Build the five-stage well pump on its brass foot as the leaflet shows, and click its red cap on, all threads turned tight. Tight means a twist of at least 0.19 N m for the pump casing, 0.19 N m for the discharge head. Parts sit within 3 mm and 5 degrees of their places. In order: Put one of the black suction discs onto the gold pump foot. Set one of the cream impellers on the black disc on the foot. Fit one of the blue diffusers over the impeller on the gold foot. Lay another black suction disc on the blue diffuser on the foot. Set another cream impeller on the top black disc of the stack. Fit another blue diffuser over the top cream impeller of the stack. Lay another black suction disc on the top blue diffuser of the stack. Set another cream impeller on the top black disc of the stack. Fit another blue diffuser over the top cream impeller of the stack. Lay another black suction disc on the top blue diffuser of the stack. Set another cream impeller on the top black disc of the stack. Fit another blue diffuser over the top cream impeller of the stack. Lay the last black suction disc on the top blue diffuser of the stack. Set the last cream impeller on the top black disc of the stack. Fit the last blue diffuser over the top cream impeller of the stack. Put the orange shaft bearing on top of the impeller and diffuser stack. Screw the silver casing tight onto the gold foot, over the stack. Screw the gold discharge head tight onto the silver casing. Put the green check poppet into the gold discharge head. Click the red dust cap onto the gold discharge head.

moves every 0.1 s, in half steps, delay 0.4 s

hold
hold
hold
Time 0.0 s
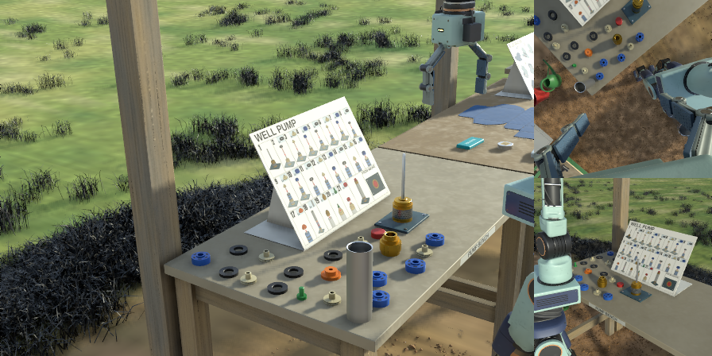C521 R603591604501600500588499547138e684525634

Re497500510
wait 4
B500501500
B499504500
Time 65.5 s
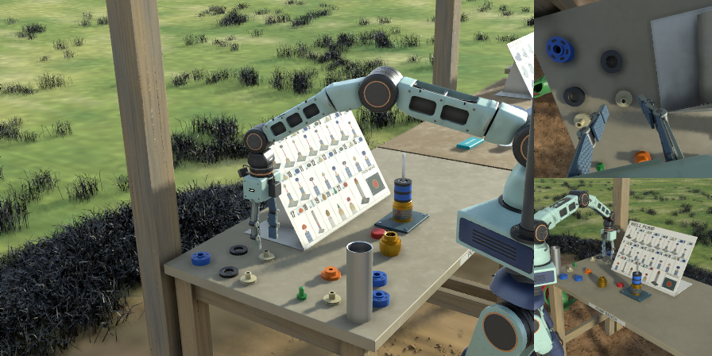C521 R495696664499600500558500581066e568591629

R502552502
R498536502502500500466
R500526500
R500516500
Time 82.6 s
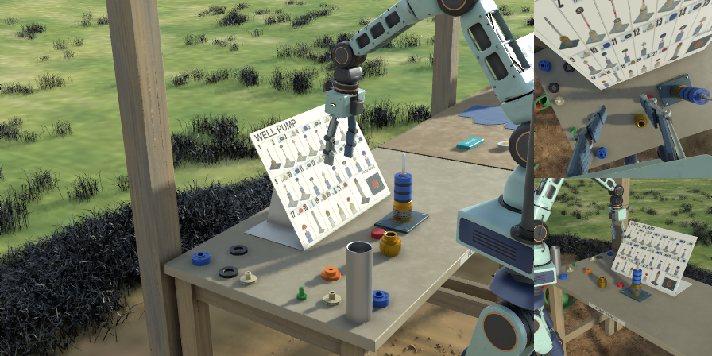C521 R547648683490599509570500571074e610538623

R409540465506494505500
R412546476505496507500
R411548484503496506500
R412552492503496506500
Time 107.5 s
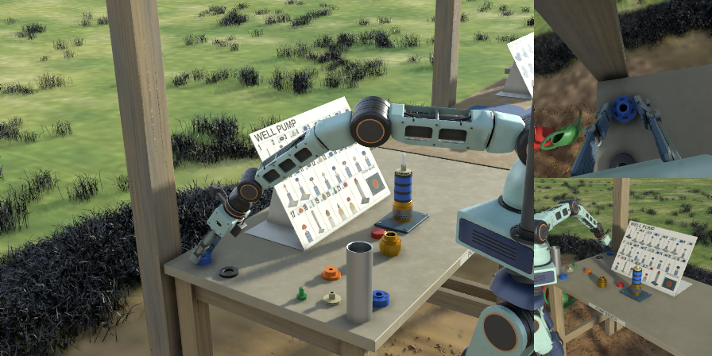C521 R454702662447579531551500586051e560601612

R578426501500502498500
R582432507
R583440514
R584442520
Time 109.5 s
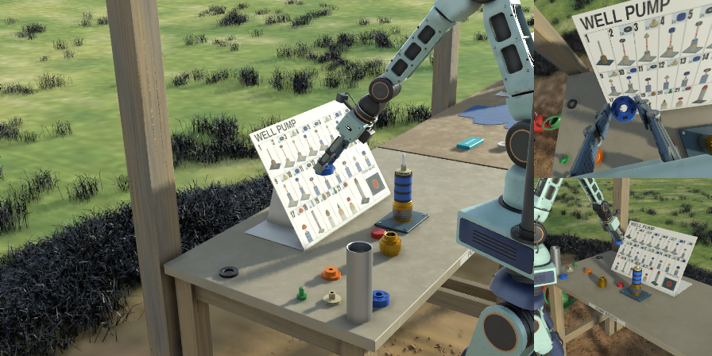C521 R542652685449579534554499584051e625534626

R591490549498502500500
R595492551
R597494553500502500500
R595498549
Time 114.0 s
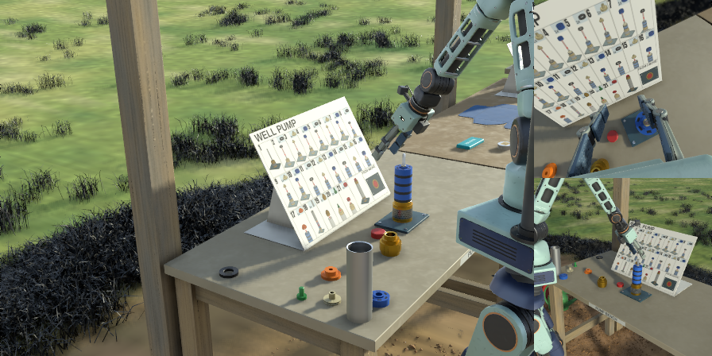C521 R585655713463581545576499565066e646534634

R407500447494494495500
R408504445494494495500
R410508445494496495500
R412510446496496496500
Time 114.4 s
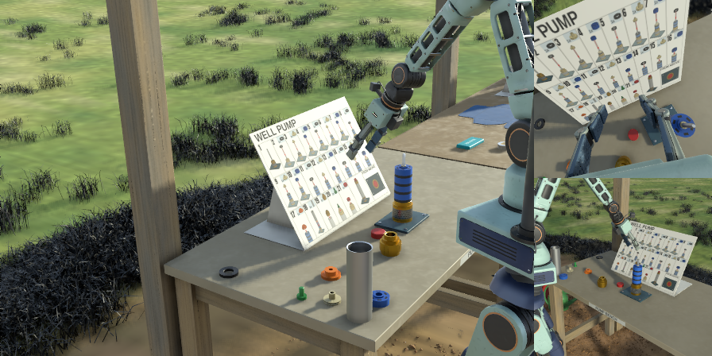C521 R565651704463583542575499566074e630532626

R412514444494494495500
R414518444494494495500
R412522444494494495500
R414524444494496495500
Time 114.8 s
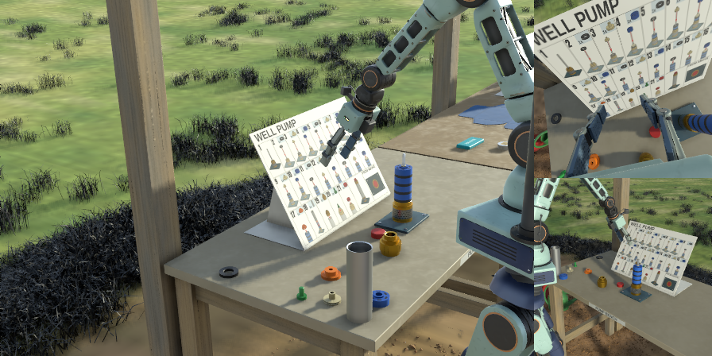C521 R543652691465586536572500569074e612535618

R416526444494496495500
R418530446496494496500
R420534446496494496500
R420538446494496495500
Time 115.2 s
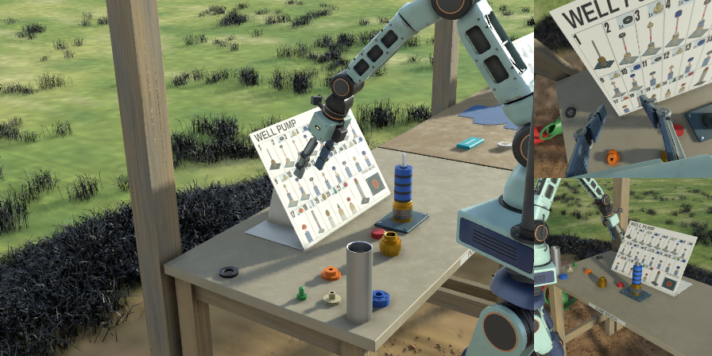C521 R526655681467589532570500571074e603539616

R419542448494496497500
R421546449494494497500
R427552451496496498500
R429556454496496498500
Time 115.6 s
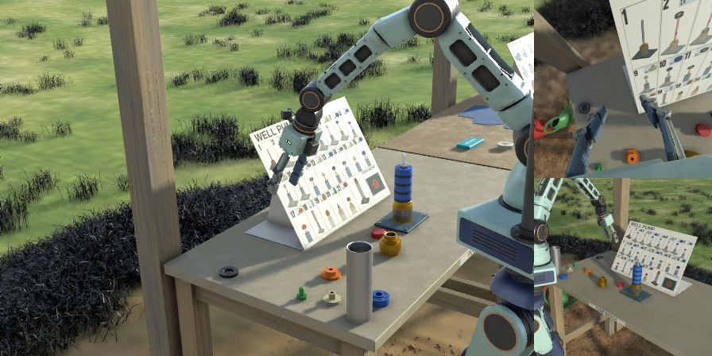C521 R508662669470591528568499574074e590548612

R431560456496496498500
R434564460496496498500
R442566463496496498500
R447566468
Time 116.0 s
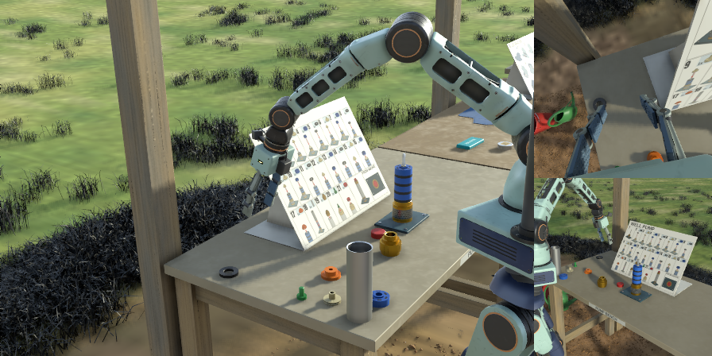C521 R491672658473593524565500576074e577561611

R460554477498498500500
R472544485
R485526494
hold
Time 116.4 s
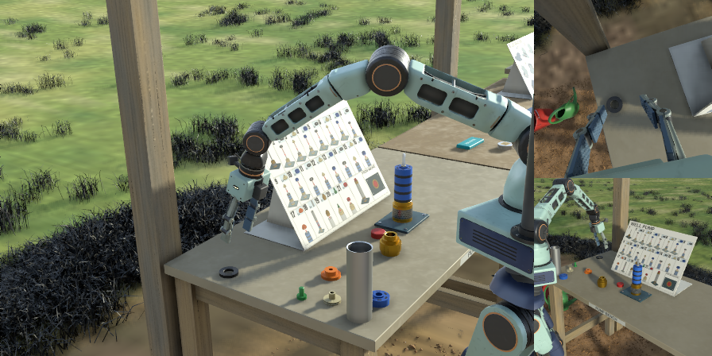C521 R476686649476595520563500577074e566579610

R500498500
R500500500
R500504500
R500524500500498498500
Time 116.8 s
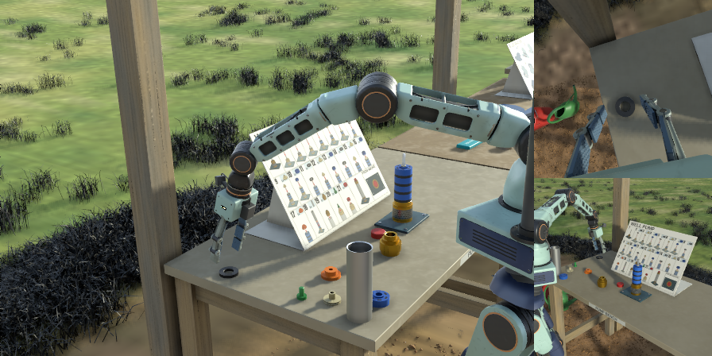C521 R470696645476595519563500578074e562591609

R502546500
R500552500
R500536500500500500467
R500524500
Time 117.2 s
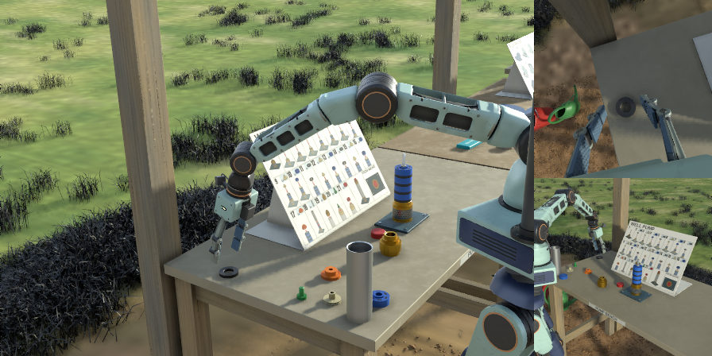C521 R469696645476595519563501578074e562591609

R500516500
R500508500
hold
hold
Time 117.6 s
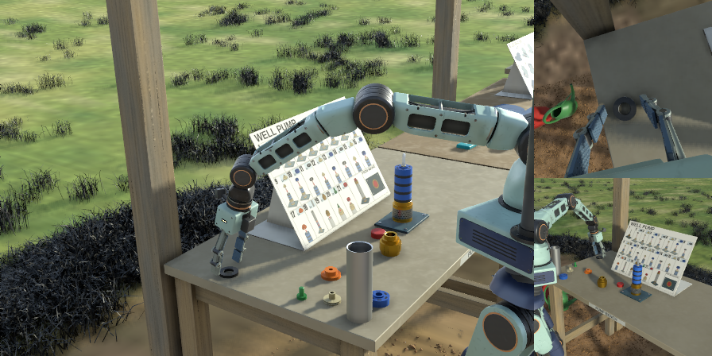C521 R469705645477595519562500578071e560597610

R509482505
R523460513
R536442522
R551440528
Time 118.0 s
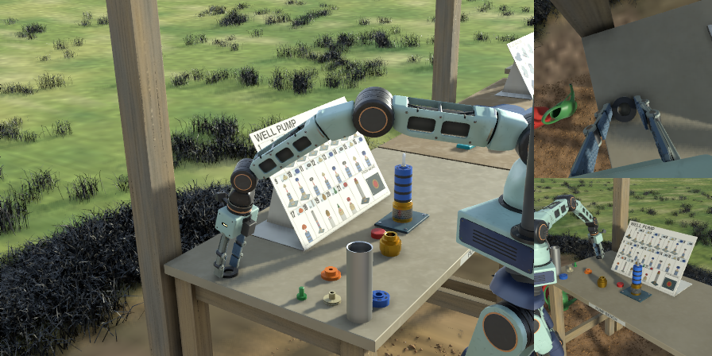C521 R469707645476595519562500578050e560599610

R564440536
R574438541500502498500
R581440546
R582444544
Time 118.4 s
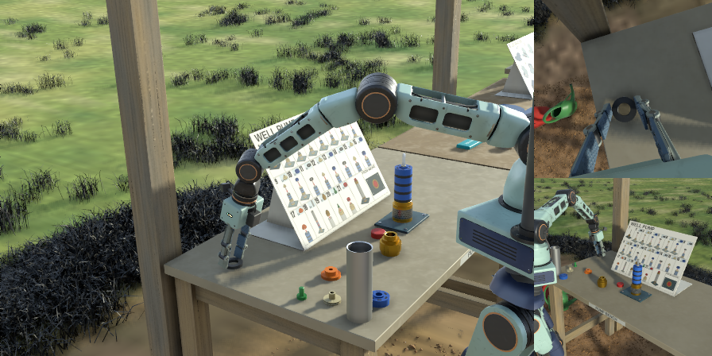C521 R474699648476595519562500578050e562589611

R583448546500502498500
R583450548
R587452548498502498500
R585456548498502498500
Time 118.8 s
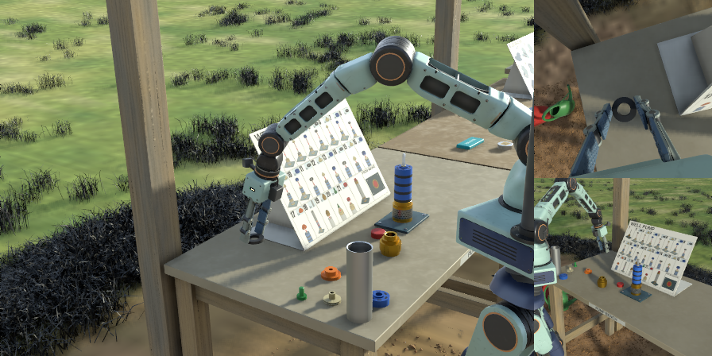C521 R490686656476595519562500578050e572569614

R589456549
R587458548500502498500
R587460548500504500500
R589462551
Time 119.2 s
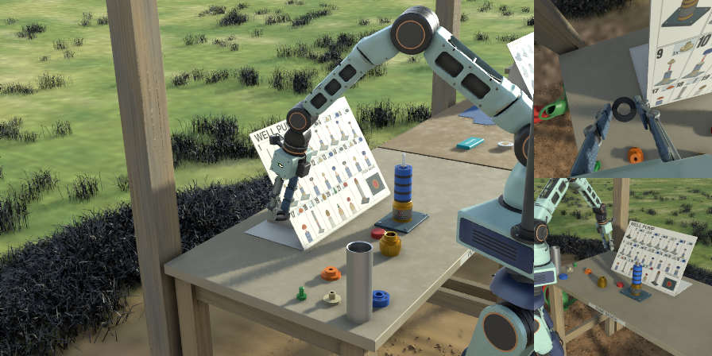C521 R508675666476595520563500578050e585555619

R591462551
R593464551500502498500
R591466551
R591468551498502498500
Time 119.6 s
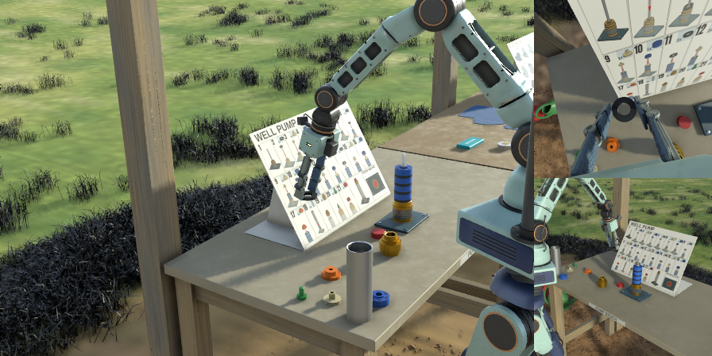C521 R528666677477595520564500576050e599544623

R591470551498502498500
R593472553500502500500
R593476551500502500500
R597478553
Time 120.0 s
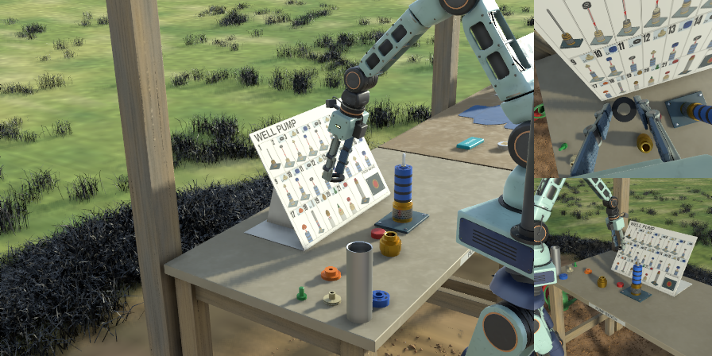C521 R548658688477595521565499576050e613538626

R593480553500502498500
R593484553
R585490548
R578496543500502500500
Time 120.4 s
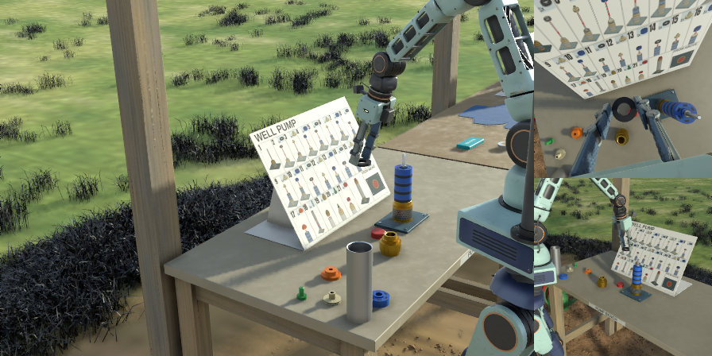C521 R568652699477595520566500575050e625534627

R562500535
R547502526
R527502513
R507502505
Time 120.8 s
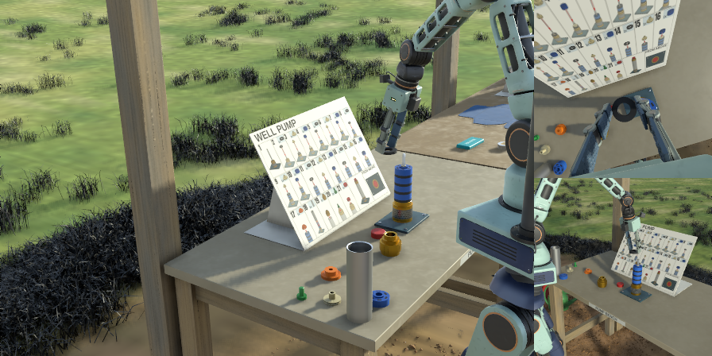C521 R588648710478595520567500575050e633533629

hold
hold
R502512498
R502526498500502498500
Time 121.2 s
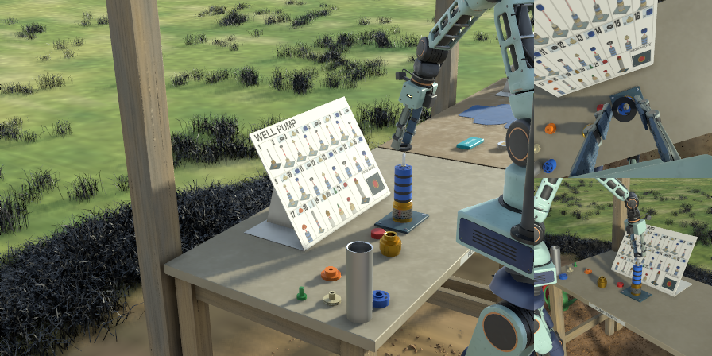C521 R599649715478595520567500574050e636534632

R502546498
R500558498500500500500
R500550500
R500532500
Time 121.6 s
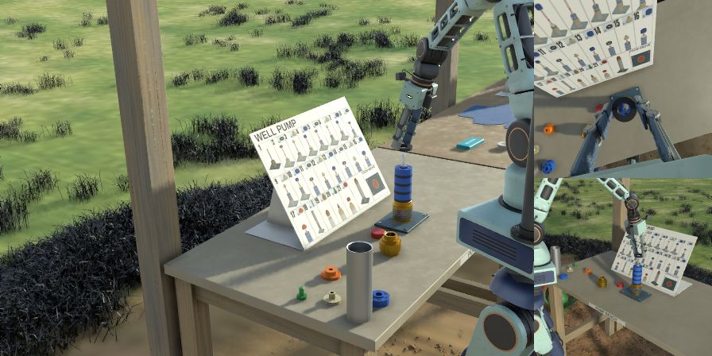C521 R599650715478595521567499574050e636534632

R500518498
R500512500500500500516
hold
hold
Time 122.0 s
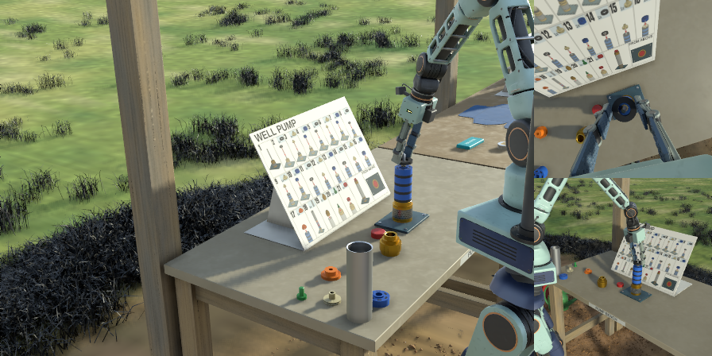C521 R599660715479596520568499574050e635537638

hold
hold
hold
R510490479
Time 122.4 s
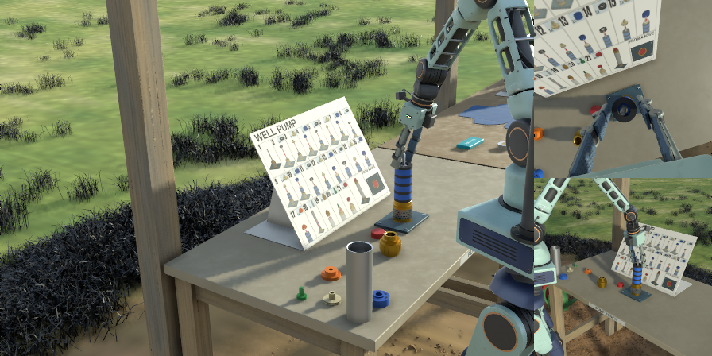C521 R599663715479596520568499574064e635538640

R521478458498500498500
R517474438498500498500
R503482424494500495500
R484490412493498493500
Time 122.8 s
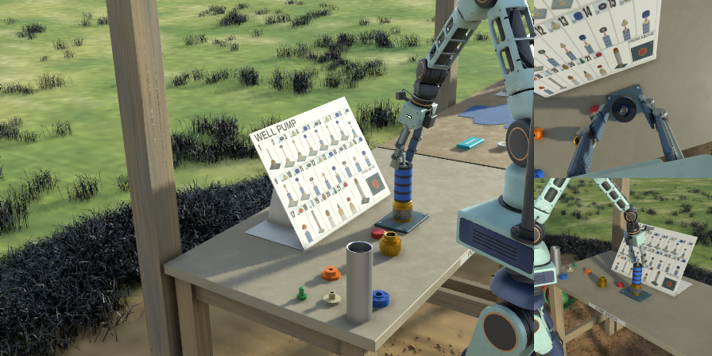C521 R599663715479596520568499574066e635538640

R471496404491498491500
R461502403491500489500
R454508406489500489500
R450512412489498489500
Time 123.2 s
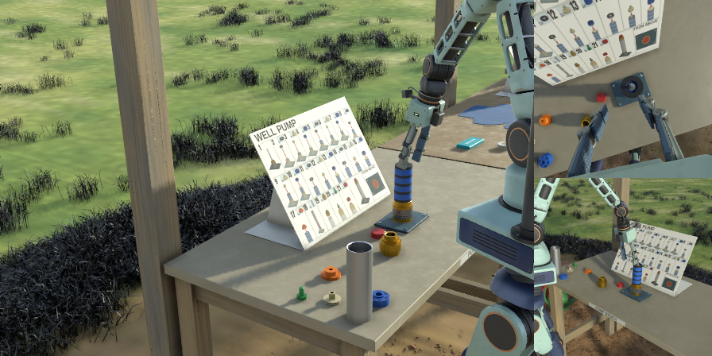C521 R601658698482597518567499574066e636531626

R446516413487498488500
R445518415487498490500
R444520413487498488500
R443522417489498489500
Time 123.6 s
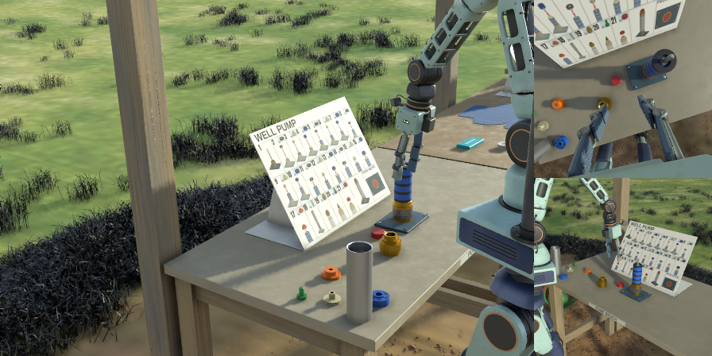C521 R591660677490599511567499574066e632529618

R439524418489498489500
R439526418487498488500
R440526423487498488500
R438528422487498488500
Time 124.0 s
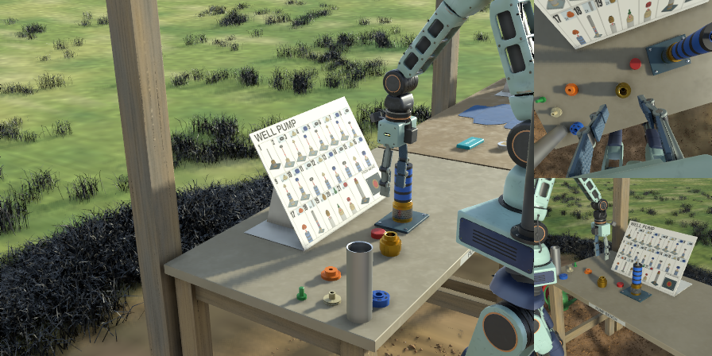C521 R581664661498600504566499575066e627530617

R438532424489498489500
R436534422489500491500
R438534424489500491500
R442538427489498491500
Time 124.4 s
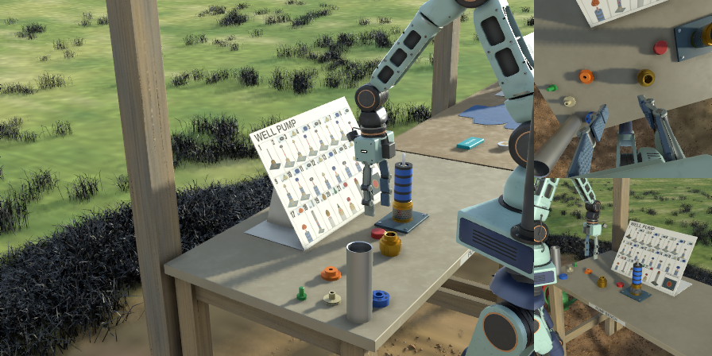C521 R567669644507600495565499576066e615534618

R440542427491498491500e428550492
R440546429491498491500e429554488
R444548431491498493500
R453550440493500493500
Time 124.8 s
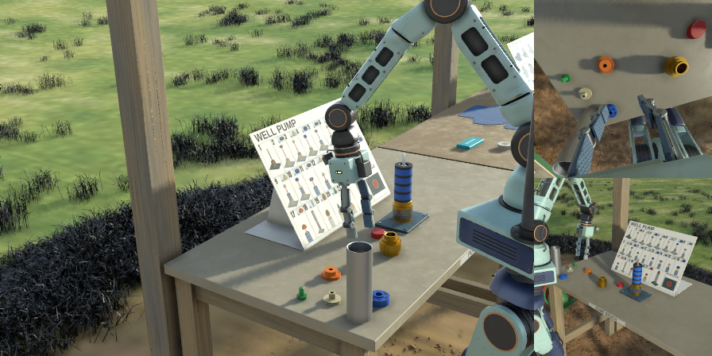C521 R554676627516598488564499577066e601542619

R461548451494500495500
R470544462496500498500
R481536472496500498500
R492520485
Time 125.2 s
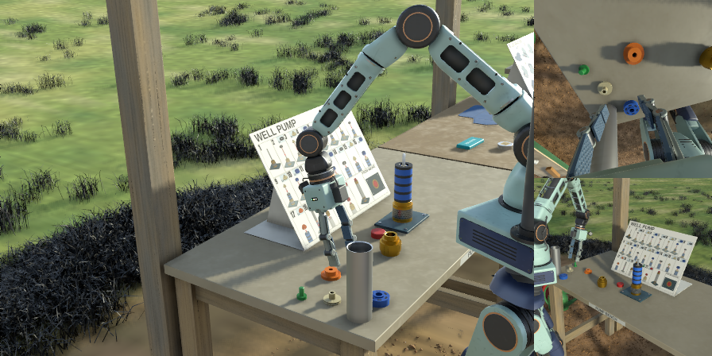C521 R541687612523596482563500578066e585554617

hold
hold
hold
R498526502500500502500
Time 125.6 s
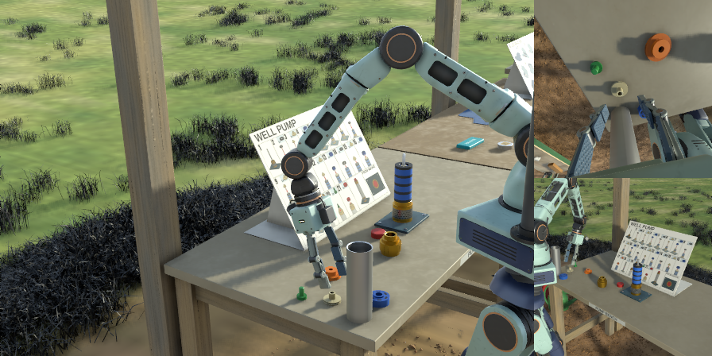C521 R535696604527594479563500578066e575565616

R496550502
R498550502
R500536500500500500466
R500524500
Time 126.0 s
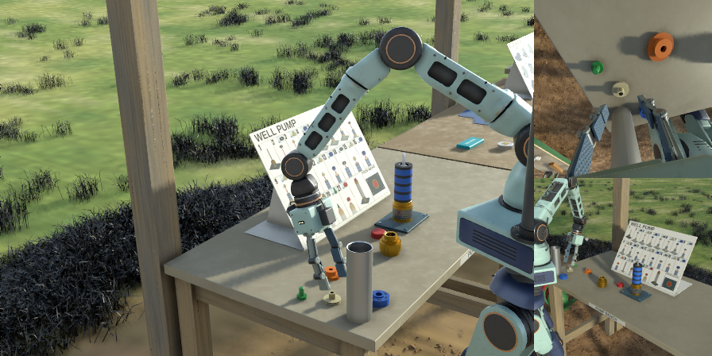C521 R535696604526594479563500578066e575565616

R500516500
hold
hold
hold
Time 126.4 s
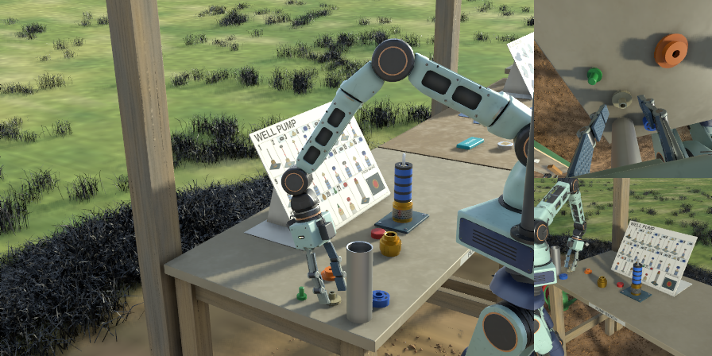C521 R535706604526594478563500578063e571572617

hold
hold
R505480509
R512460519
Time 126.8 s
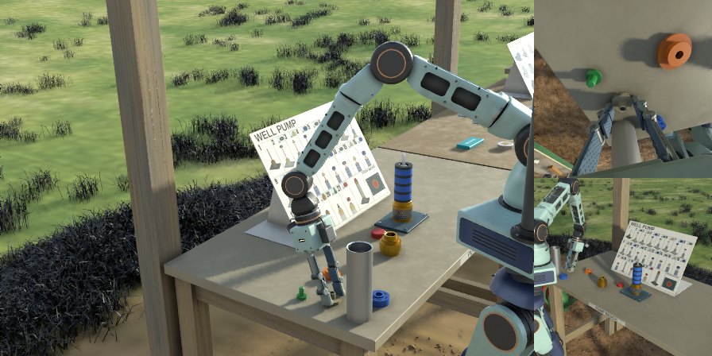C521 R535707604526594478563501578041e571573617

R520448535
R527444545500498500500
R534438558
R540436569
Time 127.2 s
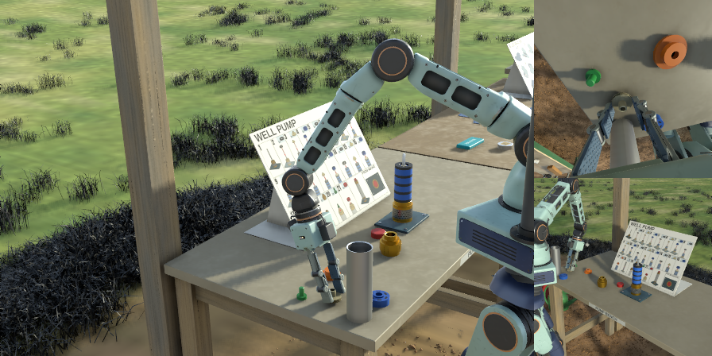C521 R536703606525594479563501578041e573569618

R544438574500498498500
R543442577500496498500
R545446578500496498500
R547448580500496498500
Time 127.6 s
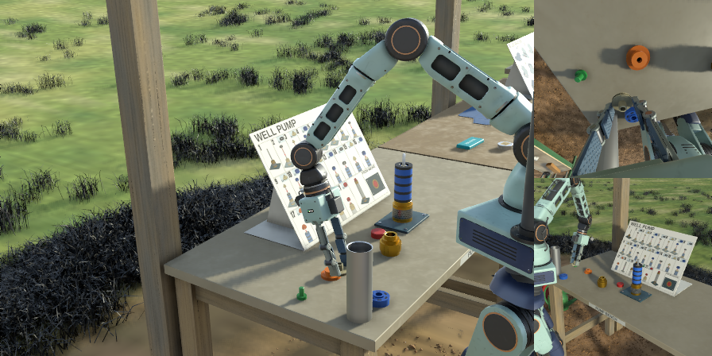C521 R542692616525595479562501578041e580561621

R547452580
R545454582500496498500
R547454584
R549456582500496500500
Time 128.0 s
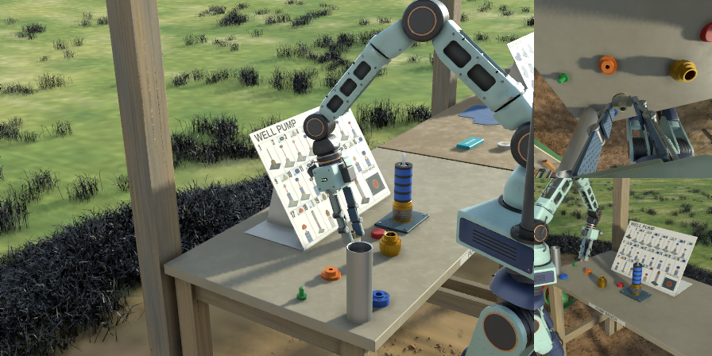C521 R552679633526594480560501580041e591552626

R549458584500496500500
R549460584500496498500
R548462586500496498500
R549464584
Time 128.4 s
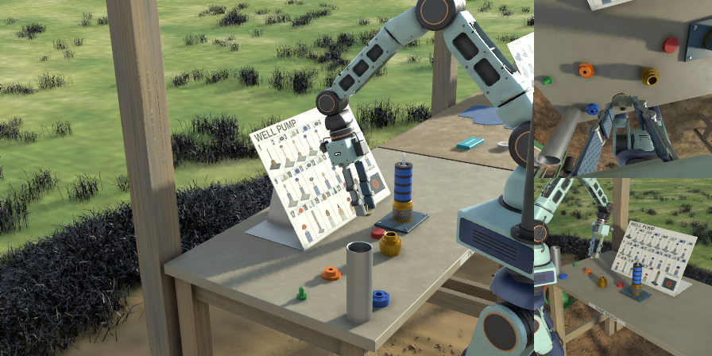C521 R562669651527594480559500581041e600547630

R549466584500496500500
R552468589
R552472589
R550474588502496498500
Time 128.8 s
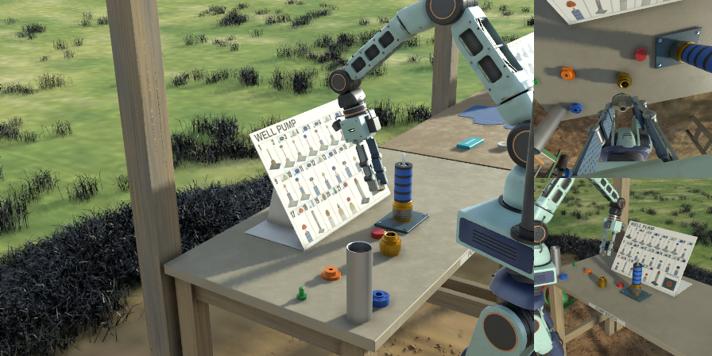C521 R573660670527594480556501583041e607545635

R550478590
R552482589
R547488580500498500500
R540494569
